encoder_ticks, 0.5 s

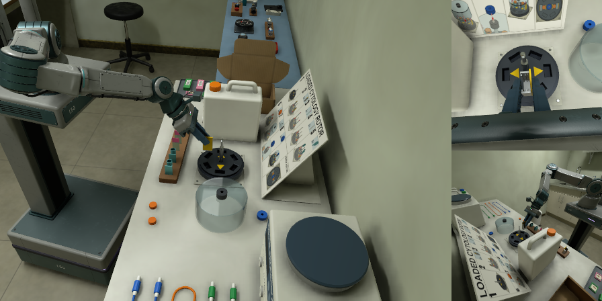R joints 62 75 72 114 60 -40 61, 650 -60 134, 63 13 -77, 19 -98 -1, 15. Torso joints 580. Base. Camera 903 -927 857, -16 75 -65, 97 25 6
2748,2907,2865,3346,2728,1588,2736,15,580,0,0,2048

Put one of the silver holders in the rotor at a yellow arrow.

2703,2943,2817,3183,2804,1665,2602,12,581,0,0,2048
